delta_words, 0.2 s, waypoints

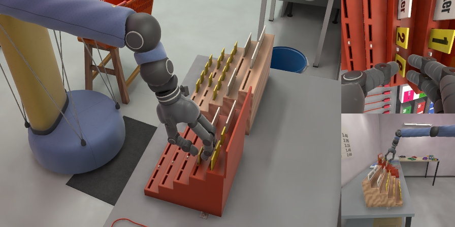R 31 870 771, 35 93 -13, 87 -37 -33, 13, tips 0 -10 176, 15 26 179, -15 26 179. Base. Camera 1054, -3 69 72, 100 4 0

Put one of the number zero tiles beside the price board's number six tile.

R left 1 up 25 away 6 open 1t500500500i500500500m500500500 B500500500
